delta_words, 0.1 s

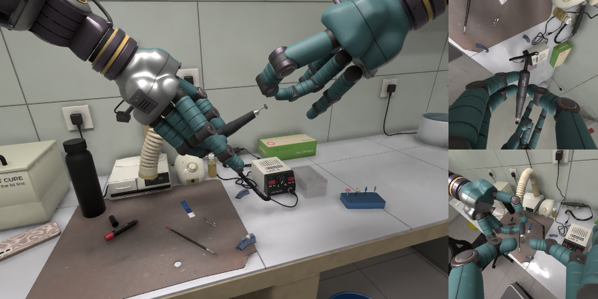R 93 87 497, -74 58 35, 59 30 75, 26, tips 0 -29 208, 37 164 207, 0 26 211, -37 164 207. L -24 169 536, 66 67 33, -5 -40 91, 20, tips 0 23 231, 37 -21 234, 0 -25 234, -37 -124 232. Camera 1198, -2 38 93, 100 4 0

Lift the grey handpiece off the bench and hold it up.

R left 4 down 8t500500500i500500501m500500500r500500500 L right 0 tipaway 0 close 15t500474488i500517493m500523491r500499500
